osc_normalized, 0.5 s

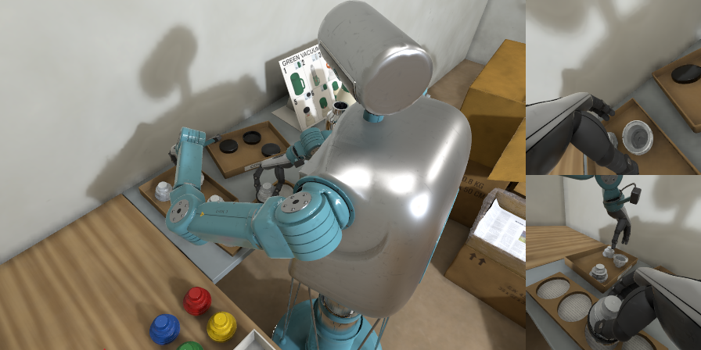R 339 -74 935, -4 46 -89, 100 8 0, 43, tips 17 15 124, 22 72 125, 4 74 125. L 596 9 965, -2 -10 -99, -99 16 0, 86, tips 15 4 125, 21 -98 126, 4 -97 125. Base. Camera -115 601 1796, 41 -59 -70, -83 -56 -1

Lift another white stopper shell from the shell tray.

[-0.002, 0.005, -0.030, -0.002, -0.010, 0.000, 0.43, 0.000, 0.000, 0.000, 0.000, 0.000, 0.000, 0.000, 0.000, 0.000, 0.005, -0.024, -0.021, 0.000, 0.000, 0.000, -0.67, 0.000, -0.054, 0.003, 0.001, 0.027, 0.004, 0.000, 0.020, 0.000, 0.000, 0.000, 0.000]
